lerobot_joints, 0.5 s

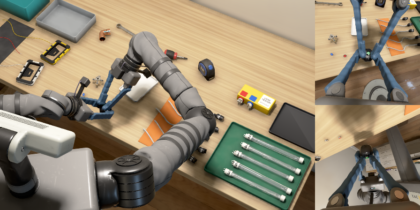R joints 54 42 -50 81 147 -121 135, 504 -193 116, -34 60 -72, -87 -50 0, 13. L joints 74 13 -96 102 57 -55 59, 502 -189 90, 36 -61 -71, -86 -51 0, 42. Camera -569 -213 1564, 58 -9 -81, -15 -99 0
{"right_j1.pos": 53.8, "right_j2.pos": 42.4, "right_j3.pos": -50.1, "right_j4.pos": 81.3, "right_j5.pos": 147.4, "right_j6.pos": -120.7, "right_j7.pos": 135.5, "right_grip.pos": 10, "left_j1.pos": 73.9, "left_j2.pos": 12.9, "left_j3.pos": -96.4, "left_j4.pos": 102.1, "left_j5.pos": 56.9, "left_j6.pos": -55.3, "left_j7.pos": 59.4, "left_grip.pos": 34}

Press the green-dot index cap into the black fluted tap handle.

{"right_j1.pos": 53.8, "right_j2.pos": 42.5, "right_j3.pos": -50.1, "right_j4.pos": 81.5, "right_j5.pos": 147.4, "right_j6.pos": -120.6, "right_j7.pos": 135.5, "right_grip.pos": 22, "left_j1.pos": 74.0, "left_j2.pos": 13.0, "left_j3.pos": -96.4, "left_j4.pos": 102.3, "left_j5.pos": 56.9, "left_j6.pos": -55.4, "left_j7.pos": 59.5, "left_grip.pos": 26}
